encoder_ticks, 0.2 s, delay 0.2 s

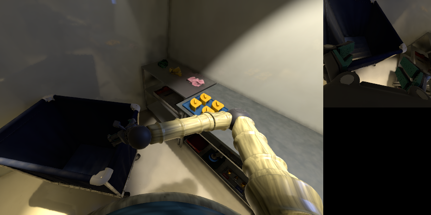R joints 70 26 95 135 25 80 63, 563 164 233, 63 50 -59, 67 -74 9, 112. Torso joints 771. Base. Head -5 42. Camera 134 -8 766, 74 -6 -67, -9 -100 0
2850,2340,3126,3588,2330,2954,2767,112,771,0,0,2048,1992,2526

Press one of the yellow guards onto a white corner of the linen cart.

2835,2419,3144,3560,2312,2920,2782,112,771,0,0,2048,1991,2525
